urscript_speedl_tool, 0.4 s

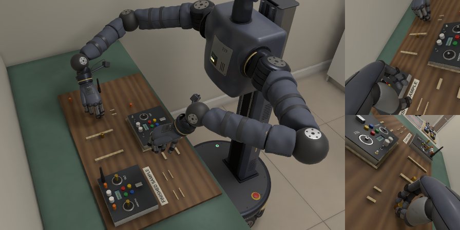R -301 983 1025, 2 100 -5, 43 -5 -90, 2, tips 15 38 124, 24 57 125, 6 52 124, -10 40 61, -21 40 55. L -22 880 747, 0 100 0, 98 0 -18, 23, tips 15 -28 125, 23 -66 126, 7 -66 125, -10 -40 66, -22 -39 60. Base. Camera 1018, 1 69 72, 100 -1 0

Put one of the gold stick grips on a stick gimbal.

speedl(in_tool([0.014, 0.012, -0.046, 0.00, 0.01, -0.07]), a=5) # right
rq_move(254) # right
set_thumb([0.000, 0.000, 0.000]) # right
set_index([0.000, 0.000, 0.000]) # right
set_middle([0.000, 0.000, 0.000]) # right
set_ring([0.000, 0.002, -0.007]) # right
set_little([0.000, 0.003, -0.005]) # right
speedl(in_tool([0.000, 0.000, 0.000, 0.00, 0.00, 0.00]), a=5) # left
rq_move(195) # left
set_thumb([0.000, 0.000, 0.000]) # left
set_index([0.000, 0.000, 0.000]) # left
set_middle([0.000, 0.000, 0.000]) # left
set_ring([0.000, 0.000, 0.000]) # left
set_little([0.000, 0.000, 0.000]) # left
set_base([0.000, 0.000, 0.000])
